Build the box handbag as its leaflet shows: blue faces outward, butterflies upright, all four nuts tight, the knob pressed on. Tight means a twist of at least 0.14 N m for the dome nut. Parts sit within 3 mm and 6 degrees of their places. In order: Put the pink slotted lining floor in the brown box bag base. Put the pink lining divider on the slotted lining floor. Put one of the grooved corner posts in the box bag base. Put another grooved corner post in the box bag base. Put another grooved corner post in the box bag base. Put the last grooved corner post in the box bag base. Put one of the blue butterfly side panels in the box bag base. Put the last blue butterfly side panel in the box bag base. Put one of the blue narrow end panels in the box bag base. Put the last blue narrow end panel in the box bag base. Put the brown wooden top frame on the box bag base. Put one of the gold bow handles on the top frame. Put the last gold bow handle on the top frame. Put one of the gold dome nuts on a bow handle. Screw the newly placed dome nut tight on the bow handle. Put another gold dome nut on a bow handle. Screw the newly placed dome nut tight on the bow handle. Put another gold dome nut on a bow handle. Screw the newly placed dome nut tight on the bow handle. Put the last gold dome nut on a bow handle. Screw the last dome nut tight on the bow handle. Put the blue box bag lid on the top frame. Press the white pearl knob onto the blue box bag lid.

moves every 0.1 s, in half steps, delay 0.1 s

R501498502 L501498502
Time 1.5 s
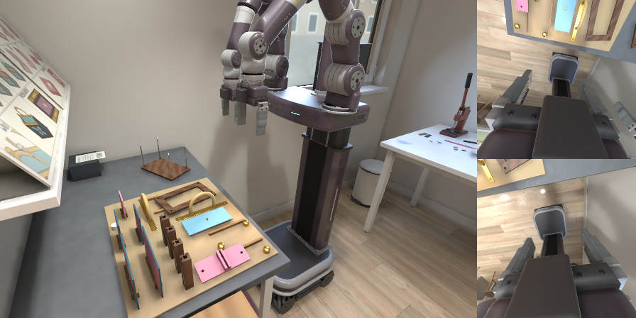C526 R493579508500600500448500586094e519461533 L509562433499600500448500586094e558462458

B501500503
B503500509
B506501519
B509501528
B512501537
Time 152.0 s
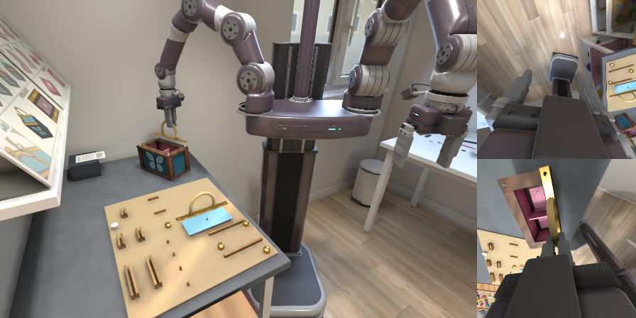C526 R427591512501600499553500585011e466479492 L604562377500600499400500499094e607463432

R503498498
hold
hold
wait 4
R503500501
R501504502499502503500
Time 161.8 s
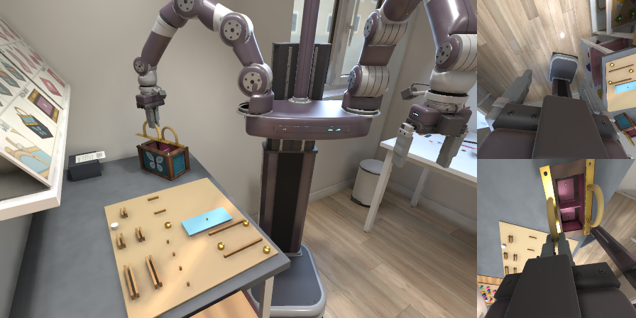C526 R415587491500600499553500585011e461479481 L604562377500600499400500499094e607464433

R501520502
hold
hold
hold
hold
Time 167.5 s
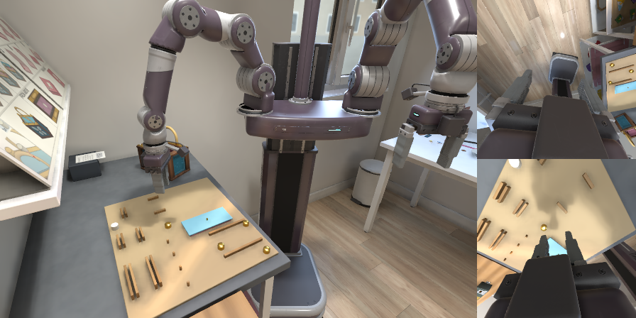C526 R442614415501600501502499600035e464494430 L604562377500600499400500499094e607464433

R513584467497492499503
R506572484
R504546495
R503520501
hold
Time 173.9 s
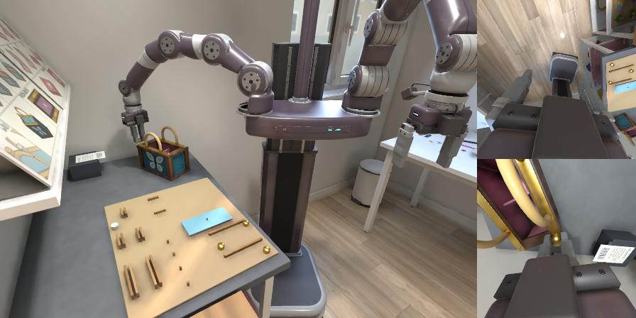C526 R391607506501600499431500427019e444507490 L604562377500600499400500499094e607464433

R502508499
R502506499
R503506501
R503506501
R502496499
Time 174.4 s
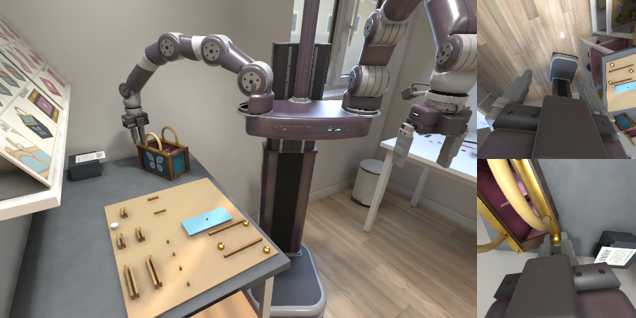C526 R392609506501600499431500427019e443509490 L604562377500600499400500499094e607464433

hold
hold
hold
hold
hold
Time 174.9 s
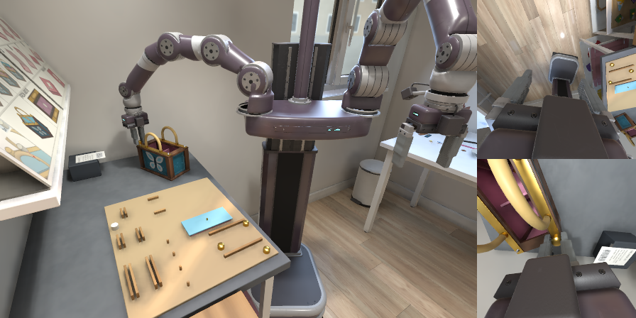C526 R391608506501600499431500427019e444508490 L604562377500600499400500499094e607464433

R503494501
R503490501
hold
hold
hold
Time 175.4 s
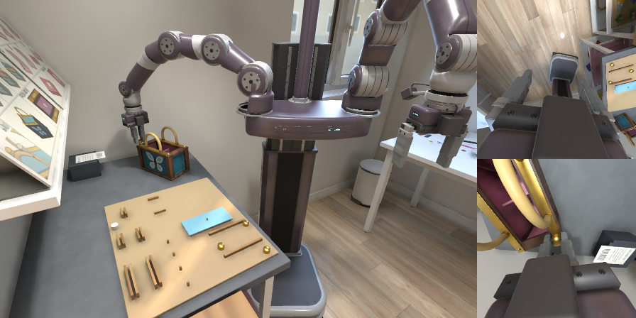C526 R391608506501600499431500427019e444507490 L604562377500600499400500499094e607464433

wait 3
R502502499
R502506499
R502506499
R503506501
R503506501
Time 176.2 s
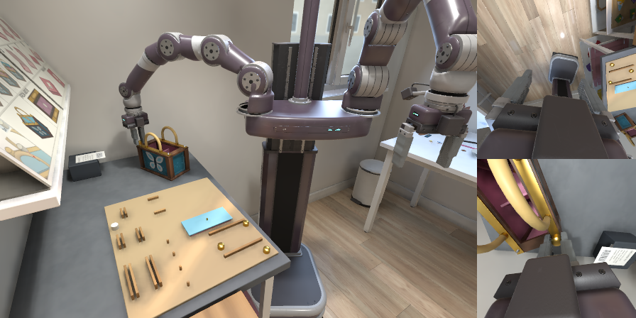C526 R391609506501600499431500427019e444509490 L604562377500600499400500499094e607464433

R503504501
R503498501
hold
hold
hold
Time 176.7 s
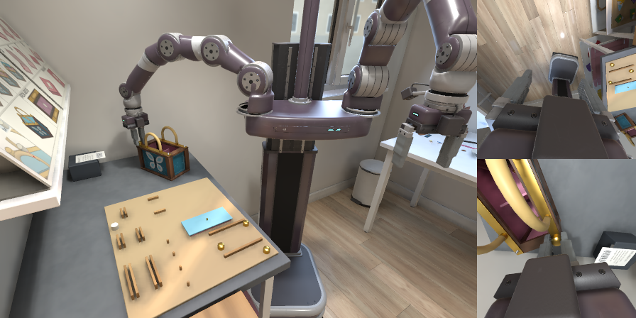C526 R391609506501600499431500427019e444509490 L604562377500600499400500499094e607464433

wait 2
R503498501500548500508
R503498501500594500500
R502498499500610500500
R502498499500612500500
R502498499500612500500
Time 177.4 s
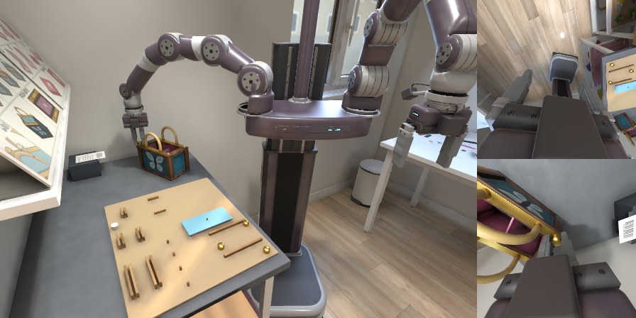C526 R391609506500600499400500494020e444509490 L604562377500600499400500499094e607464433

R502498499500612500500
R502498499500612500500
R502498499500614500500
R502498499500614500500
R503498501500612500500
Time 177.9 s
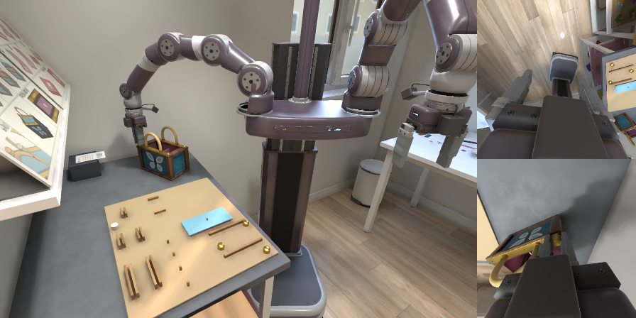C526 R392609506500600499445501584020e444509490 L604562377500600499400500499094e607464433

R503498501500612500500
R503498501502612499500
R502498499502612499500
R500498500500612500500
R500498500500614500500
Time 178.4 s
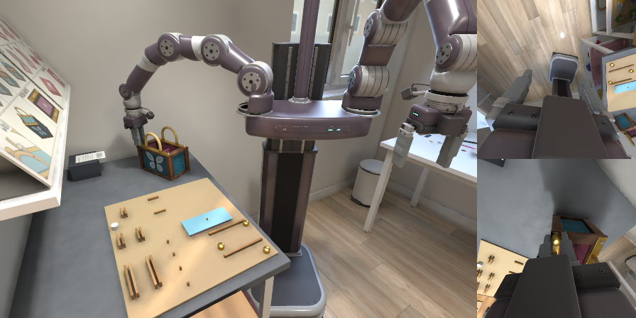C526 R392610506501600500544500590020e444509490 L604562377500600499400500499094e607464433

R501498502500614500500
R501498502500612500500
R501498502501614502500
R503498501501614502500
R503498501500612500500
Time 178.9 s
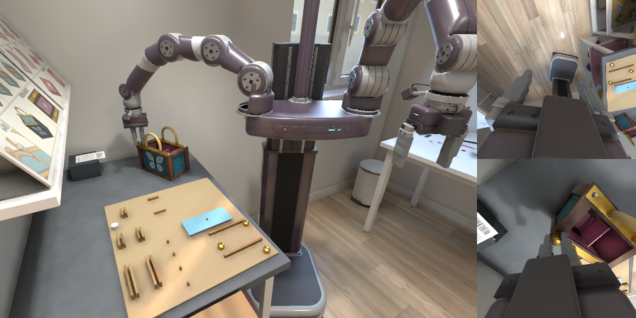C526 R391610506501600500600499506020e444509490 L604562377500600499400500499094e607464433

R503498501500612500500
R503498501500614500500
R503498501500614500500
R503498501502612499500
R503498501502612499500
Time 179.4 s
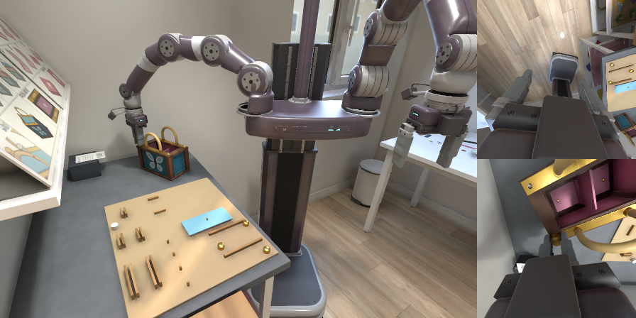C526 R391610506501600499555499417020e444509490 L604562377500600499400500499094e607464433

R503500501500598500510
R503498501500520500509
R503498501500438500500
R502498499501396502500
R502498499501388502500
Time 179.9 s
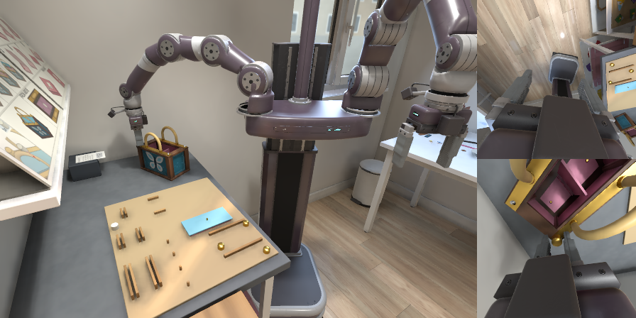C526 R392610506501600499557499418029e444509490 L604562377500600499400500499094e607464433

R502498499500386500500
R502498499500386500500
R501498502500386500500
R503498501500388500500
R503498501500388500500
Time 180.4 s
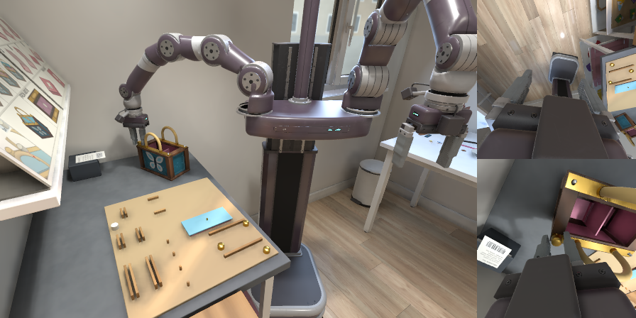C526 R392610506500600500600500509029e444509490 L604562377500600499400500499094e607464433

R502498499500388500500
R502498499500388500500
R502498499499388498500
R501498502499388498500
R501498502498388501500
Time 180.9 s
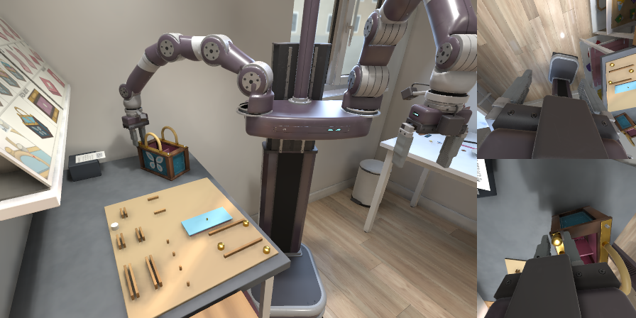C526 R391610506501600500542500591029e443509490 L604562377500600499400500499094e607464433

R503498501498388501500
R502498499500388500500
R502498499500388500500
R502498499500388500500
R503498501501388502500
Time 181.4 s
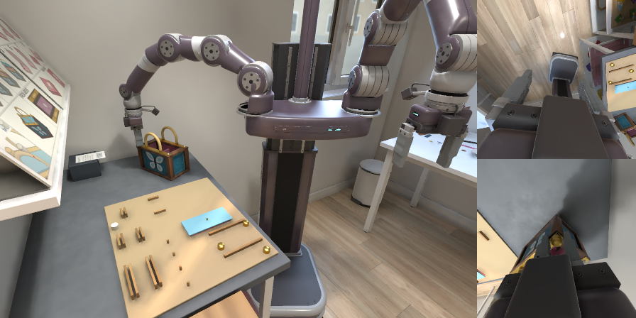C526 R391610506501600499443501582029e444509490 L604562377500600499400500499094e607464433

R503498501501388502500
R503496501500388500500
R502496499500388500500
R502498499498388501500
R502498499498388501500
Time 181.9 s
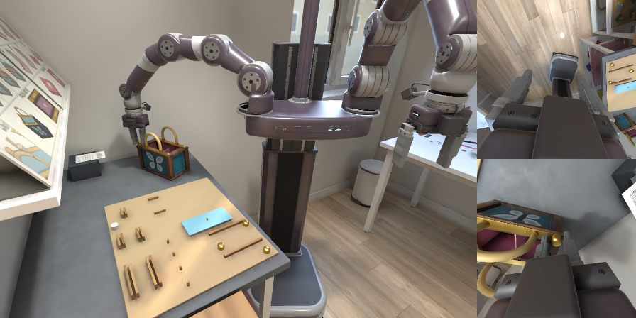C526 R391610506500600499400500492029e444509490 L604562377500600499400500499094e607464433

R503498501500388500500
R503498501500394500500
R503498501500434500500
R503498501500476500500
hold
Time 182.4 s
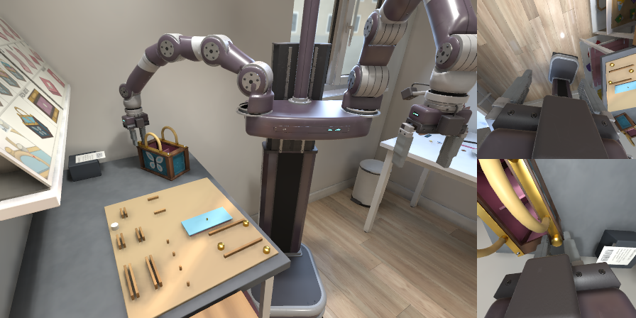C526 R392610506501600499430500429029e444509490 L604562377500600499400500499094e607464433

hold
R500498500501548502489
R500498500501594502500
R502498499500610500500
R502498499500612500500
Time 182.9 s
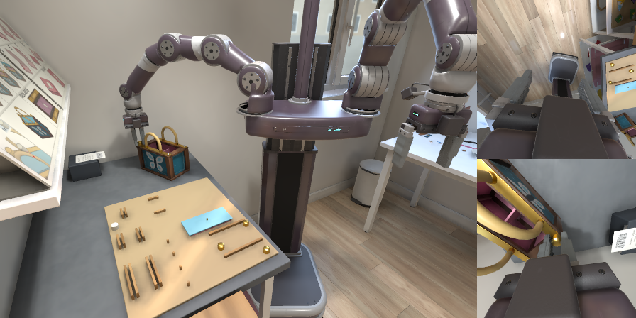C526 R391610506500600499403500475020e444509490 L604562377500600499400500499094e607464433

R502498499502612499500
R502498499502612499497
R502498499500612500500
R502498499500608500500
R502498499500582500500
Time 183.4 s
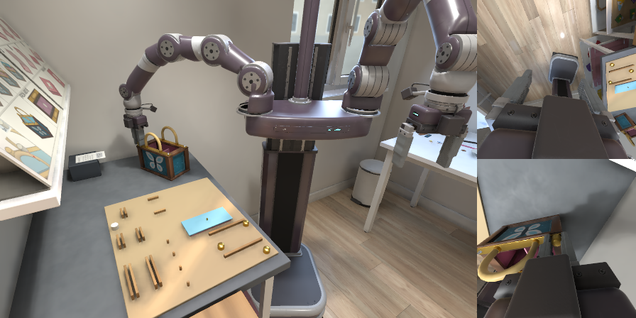C526 R392610506501600500429501570020e444509490 L604562377500600499400500499094e607464433

R502496499500554500500
R502496499500540500500
R502496499500536500500
R502496499500536500500
R503496501500542500500
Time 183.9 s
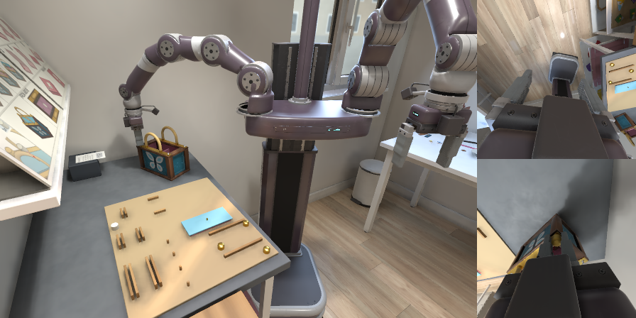C526 R392610506501600500464501593020e444509490 L604562377500600499400500499094e607464433

R503496501500568500500
R502496499500596500500
R502496499502610499500
R502496499502612499500
R502496499501612502500
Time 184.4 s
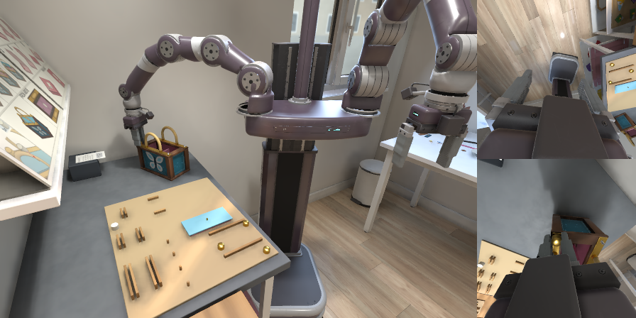C526 R392610506502600499546500589020e443510490 L604562377500600499400500499094e607464433

R503496501501612502500
R503496501500614500500
R502496499500608500500
R502496499500582500500
R502496499500554500500
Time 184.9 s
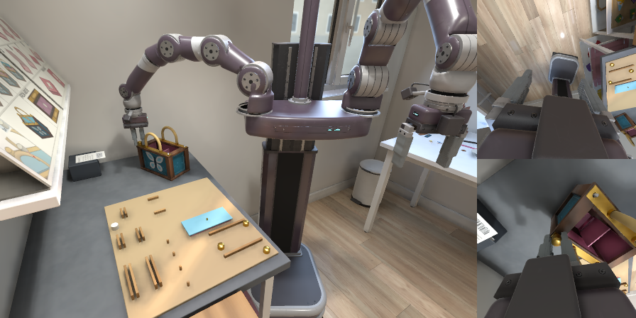C526 R391610506501600499599499514020e444509490 L604562377500600499400500499094e607464432

R503496501500540500500
R503496501500536500500
R503496501500536500500
R503496501500542500500
R502496499500568500500
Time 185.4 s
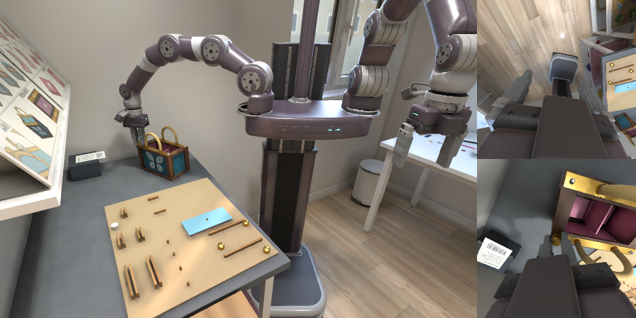C526 R391610506501600498597499477020e444509490 L604562377500600499400500499094e607464433

R502496499502590499500
R503496501502578499500
R503496501500554500500
R502496499500540500500
R502496499500536500500
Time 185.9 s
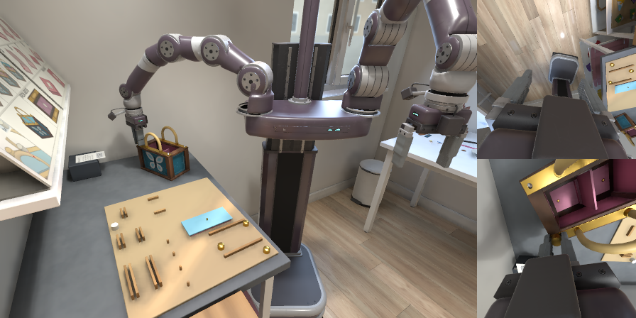C526 R391610506501600499566498425020e444509490 L604562377500600499400500499094e607464433

R502496499501536502500
R503496501501542502500
R502496499500568500500
R502496499500580500509
R502496499500516500500
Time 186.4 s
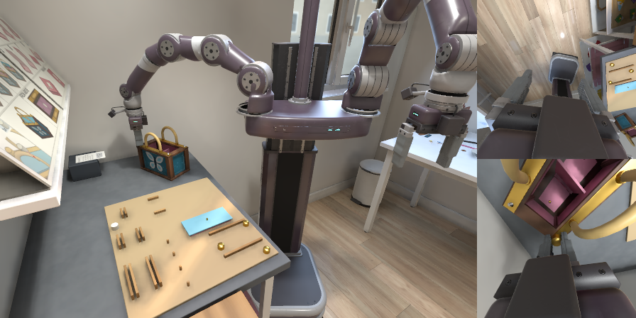C526 R391610506500600499520499402029e444509490 L604562377500600499400500499094e607464433

R504498499500436500500
R503500501500396500500
R503498501500388500500
R502498499498388501500
R502498499498388501500
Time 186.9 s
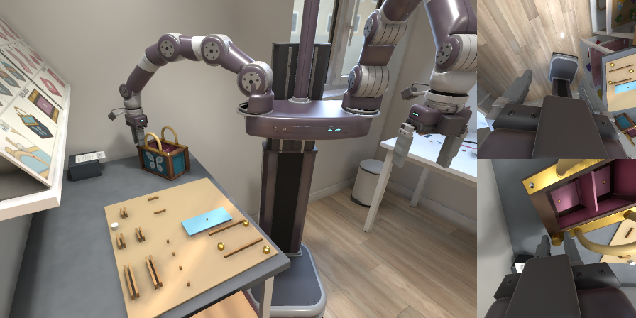C526 R391610506500600499586499448029e444509490 L604562377500600499400500499094e607464433

R503498501500388500500
R503498501500388500500
R503498501500388500500
R503498501500388500500
R502498499500388500500
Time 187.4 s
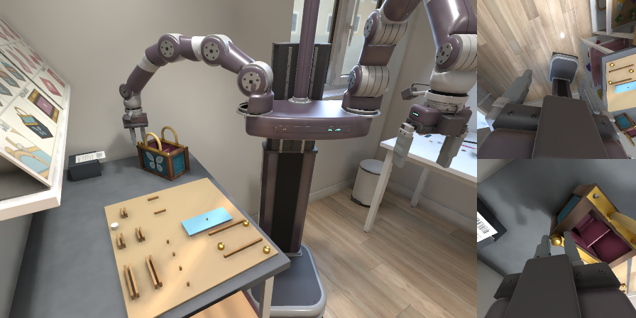C526 R392610506501600499588500548029e444509490 L604562377500600499400500499094e607464433

R502498499500388500500
R503498501500388500500
R503498501500388500500
R500496500500388500500
R500496500500388500500
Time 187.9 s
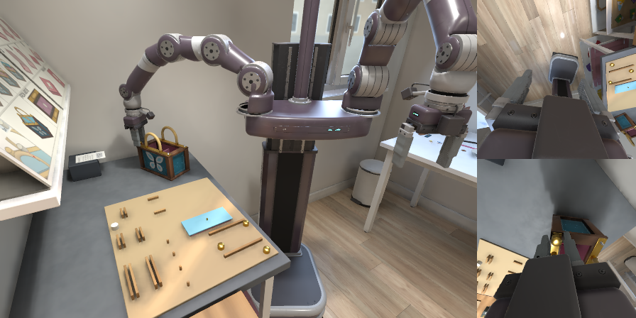C526 R391610506501600500503500600029e444509490 L604562377500600499400500499094e607464433

R503498501500388500500
R503498501500388500500
R502498499498388501500
R502498499498388501500
R503498501500388500500
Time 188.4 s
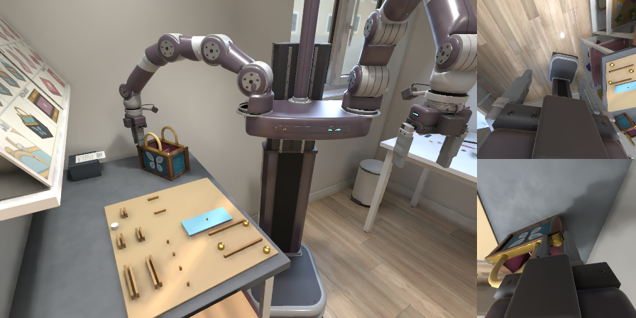C526 R392610506500600499415501553029e444509490 L604562377500600499400500499094e607464433

R501498502501388502500
R500498500501388502500
R502496499500388500500
R502496499500388500500
R503498501500396500500
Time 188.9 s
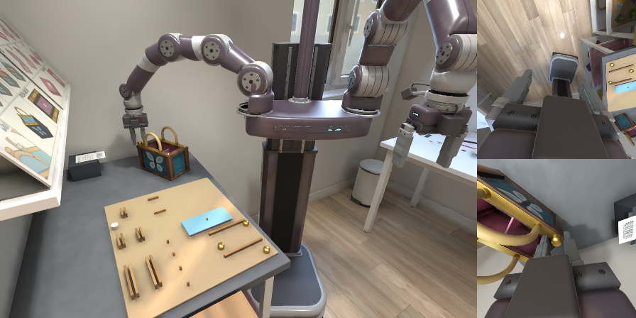C526 R391610506500600500411500454029e444509490 L604562377500600499400500499094e607464433

R503498501500434500500
hold
hold
hold
R502498499498546501489
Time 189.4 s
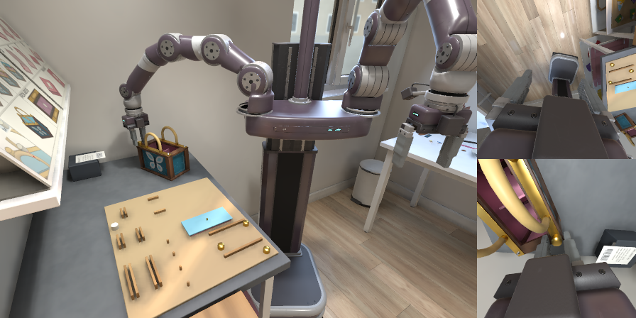C526 R391610506500600500428500430029e444509490 L604562377500600499400500499094e607464433

R502498499500592500500
R503498501500612500500
R503498501500612500500
R503498501500612500497
R503498501500612500500
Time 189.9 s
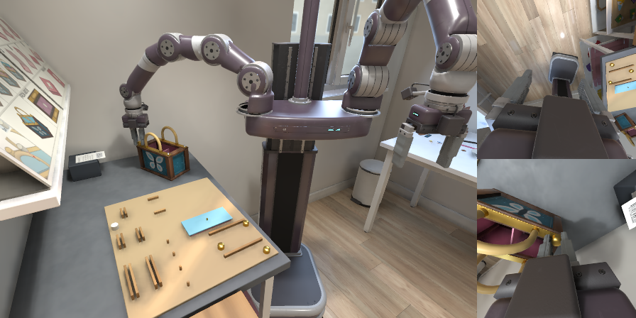C526 R391610506500600500402500518020e444509490 L604562377500600499400500499094e607464433

R503498501500612500500
R503498501500608500500
R503498501500582500500
R503498501500554500500
R503498501500538500500
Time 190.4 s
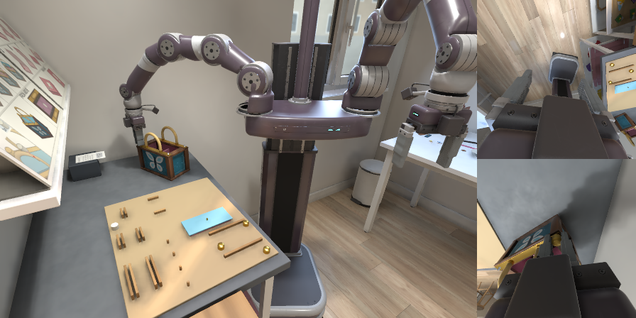C526 R391610506500600500446500584020e444509490 L604562377500600499400500499094e607464433

R503498501500536500500
R503498501500536500500
R503498501502542499500
R503500501502568499500
R503500501500596500500
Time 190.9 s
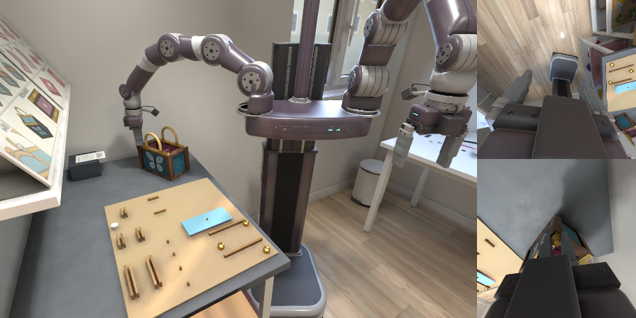C526 R391610506501600500487500599020e444509490 L604562377500600499400500499094e607464433

R503500501500608500500
R503500501500612500500
R503500501500612500500
R503500501500612500500
R503500501500612500500
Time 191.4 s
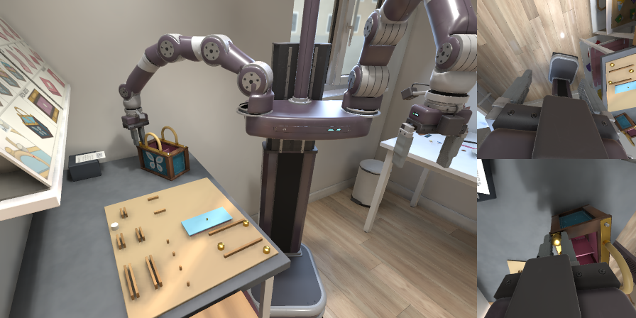C526 R391610506501600500578499563020e444510490 L604562377500600499400500499094e607464433

R503500501500612500500
R502500499500614500500
R502500499500612500500
R502500499500612500500
R502500499500606500500
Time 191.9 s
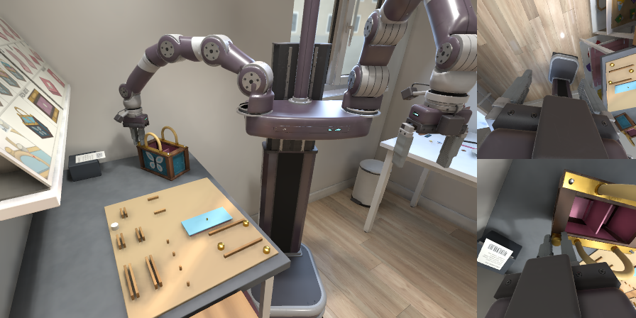C526 R391610506501600499593499464020e444510490 L604562377500600499400500499094e607464433

R502500499500582500500
R502500499500554500500
R502500499500540500500
R502500499500536500500
R502500499500536500500
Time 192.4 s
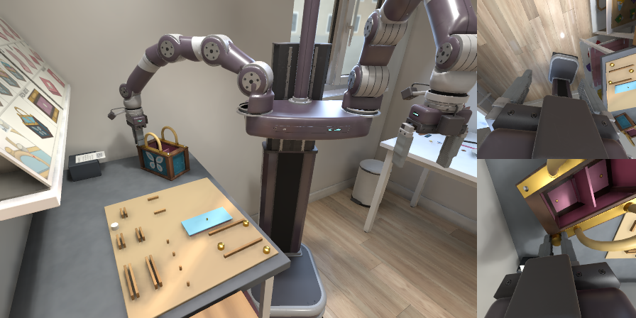C526 R391610506501600499561499421020e444510490 L604562377500600499400500499094e607464433

R502500499500542500500
R502500499500568500500
R502500499500580500509
R502500499500516500500
R502498499500436500500
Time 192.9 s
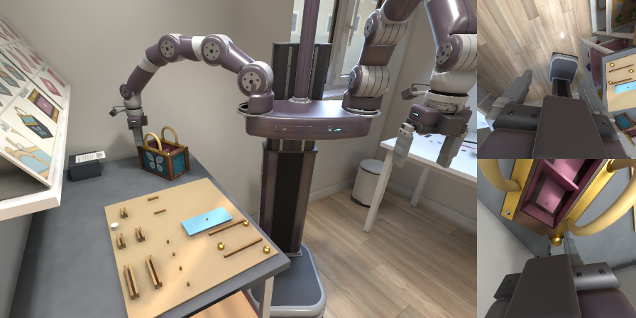C526 R392610506500600499523498403029e444510490 L604562377500600499400500499094e607464433

R503496501500396500500
R503496501500388500500
R503498501500388500500
R500498500498388501500
R500498500498388501500
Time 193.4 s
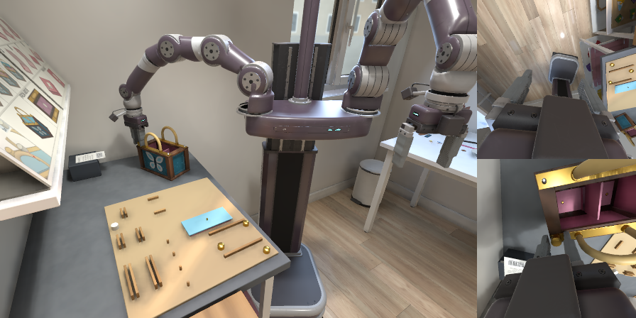C526 R392610506501600499594499467029e444510490 L604562377500600499400500499094e607464433

R503498501500388500500
R504498499500388500500
R502498499500388500500
R502498499498388501500
R503498501498390501500
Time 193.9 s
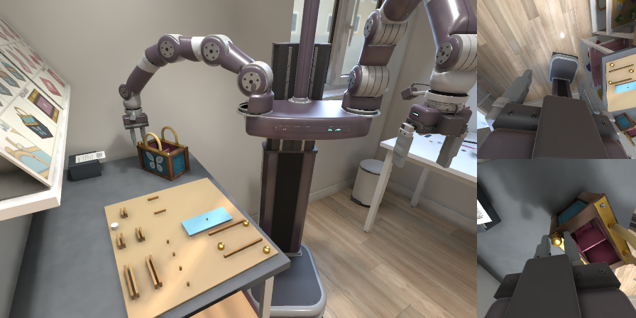C526 R391610506501600499576500565029e444510490 L604562377500600499400500499094e607464433

R503498501500390500500
R501498502500388500500
R500498500500388500500
R502498499500388500500
R502496499500388500500
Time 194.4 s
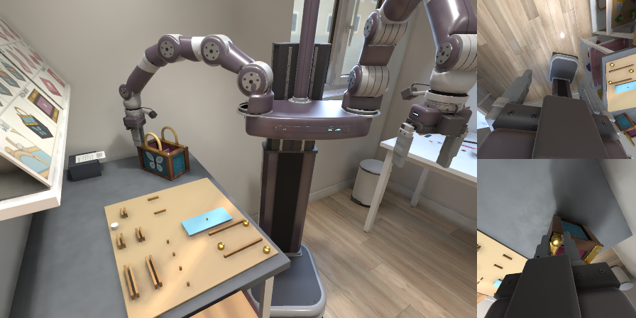C526 R391610506501600500483500599029e444510490 L604562377500600499400500499094e607464433

R503496501500388500500
R503498501499388503500
R503498501498388501500
R500498500500390500500
R500498500501390502500
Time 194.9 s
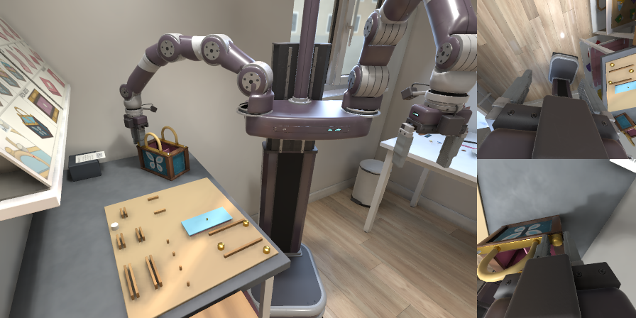C526 R392610506500600499407501536029e444509490 L604562377500600499400500499094e607464433

R502498499501388502500
R503498501500388500500
R503498501500388500500
R502498499498396501500
R502498499498436501500
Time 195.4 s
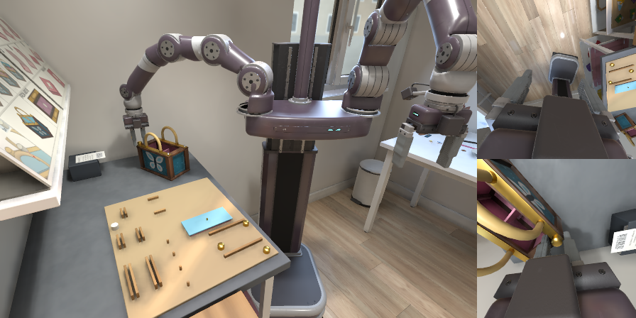C526 R391610506500600499421499439029e444509490 L604562377500600499400500499094e607464433

R501498502500476500500
hold
hold
R503498498500548500489
R503498498500594500500
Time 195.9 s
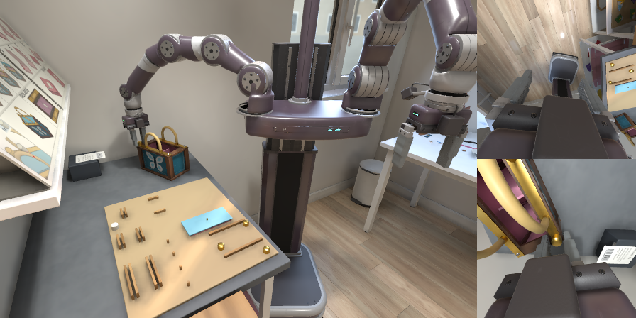C526 R391610506500600499419499441020e444509490 L604562377500600499400500499094e607464433

R502496499500610500500
R503496501500612500500
R503496501500612500500
R503496501500612500500
R503496501499612498500
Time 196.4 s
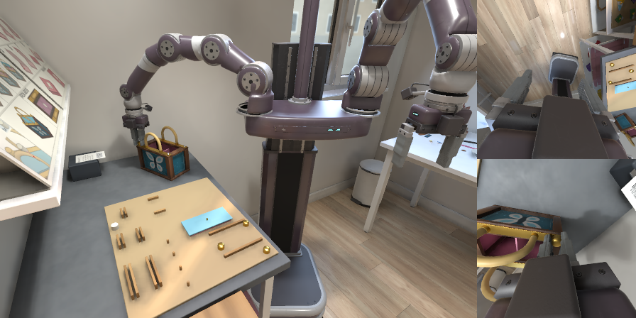C526 R391610506500600499408500539020e444509490 L604562377500600499400500499094e607464433

R503496501499612498500
R504496499499610498500
R504496499502612499500
R504496499502612499500
R503496498500612500500
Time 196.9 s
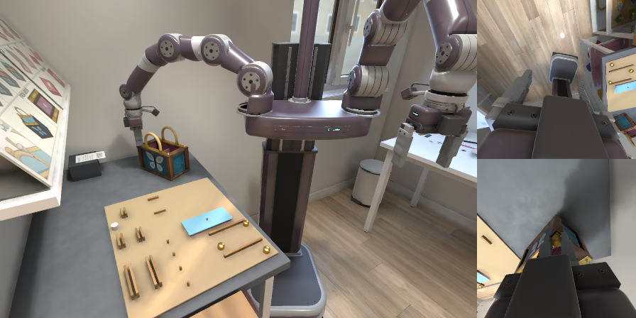C526 R391610506500600500487500599020e444509490 L604562377500600499400500499094e607464433

R503496498499612498500
R504496499499608498500
R503496501500580500500
R504496499500552500500
R503496498500540500500
